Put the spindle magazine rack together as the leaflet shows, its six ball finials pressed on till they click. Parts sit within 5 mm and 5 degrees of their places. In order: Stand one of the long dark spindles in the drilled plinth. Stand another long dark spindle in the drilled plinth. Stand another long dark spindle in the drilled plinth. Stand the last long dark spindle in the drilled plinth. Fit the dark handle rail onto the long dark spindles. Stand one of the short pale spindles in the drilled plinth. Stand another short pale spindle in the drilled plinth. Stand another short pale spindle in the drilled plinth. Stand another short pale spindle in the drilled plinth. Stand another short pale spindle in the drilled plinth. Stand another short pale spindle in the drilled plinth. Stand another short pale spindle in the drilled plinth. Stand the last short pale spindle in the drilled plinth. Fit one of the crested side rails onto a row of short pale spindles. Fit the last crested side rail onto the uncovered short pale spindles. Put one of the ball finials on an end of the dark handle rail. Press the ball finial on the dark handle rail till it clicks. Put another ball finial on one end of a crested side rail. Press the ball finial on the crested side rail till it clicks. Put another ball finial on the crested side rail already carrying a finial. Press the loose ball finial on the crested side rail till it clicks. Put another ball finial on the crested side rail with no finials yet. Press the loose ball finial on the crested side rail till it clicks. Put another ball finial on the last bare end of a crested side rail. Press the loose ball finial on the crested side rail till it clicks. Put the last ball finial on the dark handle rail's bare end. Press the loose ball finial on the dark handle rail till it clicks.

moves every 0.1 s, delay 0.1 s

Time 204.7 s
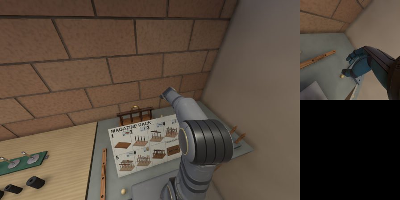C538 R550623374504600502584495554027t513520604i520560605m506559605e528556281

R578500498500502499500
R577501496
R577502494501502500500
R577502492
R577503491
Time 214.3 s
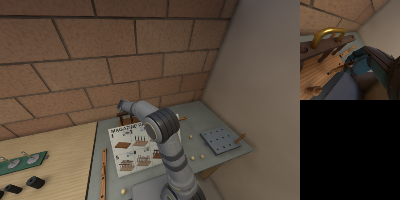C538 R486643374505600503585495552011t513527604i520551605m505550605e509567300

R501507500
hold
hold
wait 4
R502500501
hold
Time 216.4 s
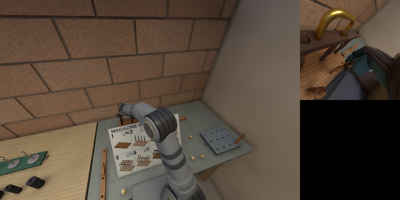C538 R487649375504600503585495552011t513527604i520551605m505550605e507568302

R500500500
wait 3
R501504500
R502509500t501506498i500498499m500497498
R502513500t500502500i500499500m500499500
R502514500t500499500i500501500m500501500
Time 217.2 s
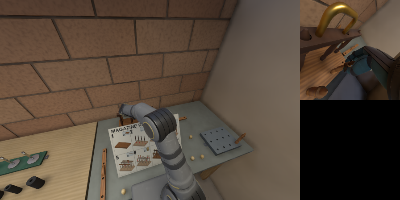C538 R487651375504600503585495552012t513527604i520551605m505550605e507569303

R501511500t500499500i500501500m500501500
Rt500498500i500502500m500502500
Rt500498500i500503500m500503500
Rt500494500i500506500m500507500
Rt500495500i500506500m500507500
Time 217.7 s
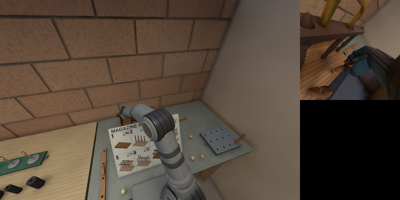C538 R487654374504600503585495552019t513523604i520555605m505554605e506570304

hold
hold
R501488500
R501476500e508493496
R501466500
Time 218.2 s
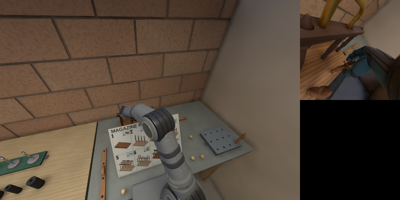C538 R487653374504600503585495552027t512520604i520559605m505559605e506570303

R502461500
R509454501
R518449501
R534451501
R549457501
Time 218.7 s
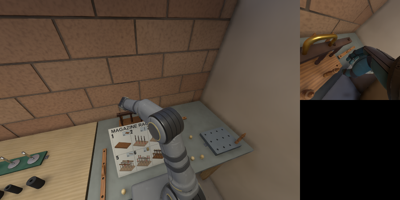C538 R490636375504600503585495552027t512520604i520559605m505559605e511565299

R561467501
R568476502
R572484501
R573490501
R574494500
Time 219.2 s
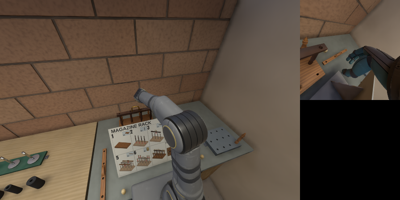C538 R514625375504600503585495552027t512520604i520559605m505559605e521559289

R574495500
R574496499
R574497498
R574497497
R574498496
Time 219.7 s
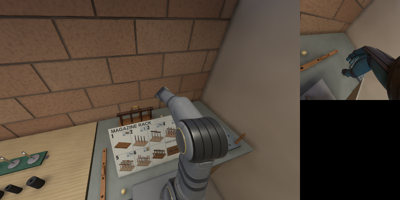C538 R543623375504600503585495552027t512520604i520559605m505559605e527556283

R574498494
R574499493
R573499491
R573499490
R572500488
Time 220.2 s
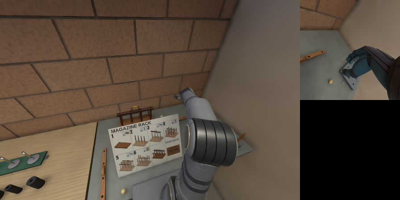C538 R572623372504600503585495552027t512520604i520559605m505559605e531556281

R572501487
R572503485
R572504483
R572505481
R571505480
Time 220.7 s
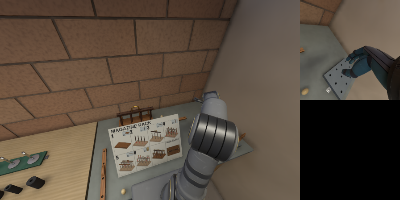C538 R600623366504600503585495552027t512520604i520559605m505559605e535557285

R570506478
R569507477
R569509476
R569510475
R568513475
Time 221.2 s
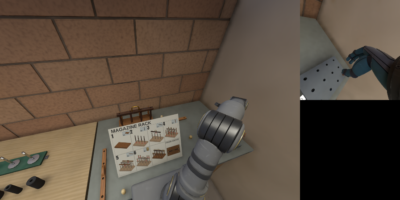C538 R630627356504600503585495552027t512520604i520559605m505559605e548562292

R566516475
R561523476
R554530479
R537534485
R521533492
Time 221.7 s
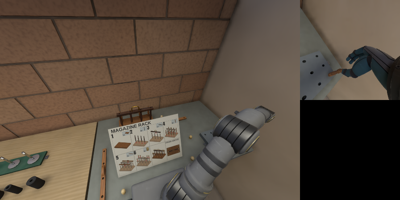C538 R652634348504600503585495552027t512520604i520559605m505559605e561569294

R508523497
hold
R500504500
hold
hold
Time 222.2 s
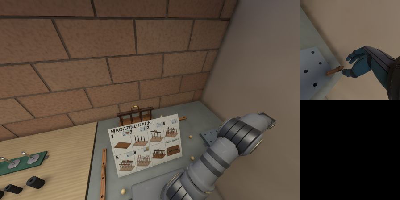C538 R656642346504600503585495552027t512520604i520559605m505559605e566573294

hold
hold
hold
R498500501
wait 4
R499510500
R499521500
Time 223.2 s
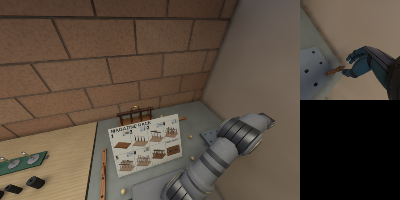C538 R655642346504600503585495552027t512520604i520559605m505559605e566573294

R499530500
R499532500t500503500i500497500m500497500
R499526500i500499500m500498500
R499517500t501507499i500497499m500497499
Rt500501500i500499500m500499500
